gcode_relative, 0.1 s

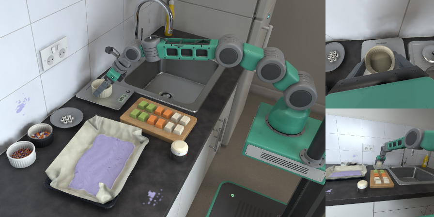R 846 174 46, 56 12 -82, 21 -98 0, 88. Camera 155 1143 867, 29 -73 -62, -90 -43 8

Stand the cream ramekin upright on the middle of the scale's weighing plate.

G91 G1 X0.1 Y0.0 Z-0.5 A0.0 B0.0 C0.0 S108.1
